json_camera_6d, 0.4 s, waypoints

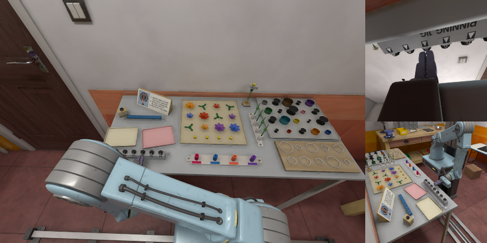R -180 162 702, 7 -64 76, -100 -6 4, 2. Base. Camera 698, 0 -63 -77
{"arm": {"position": [-0.180, 0.162, 0.702], "rotation": [-0.018, 0.762, 0.648, -0.997, -0.061, 0.044], "gripper": 0.002}, "base": [0.000, 0.000, 0.000]}

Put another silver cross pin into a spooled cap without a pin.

{"arm": {"position": [-0.178, 0.160, 0.704], "rotation": [-0.018, 0.762, 0.648, -0.997, -0.061, 0.044], "gripper": 0.000}, "base": [0.000, 0.000, 0.000]}
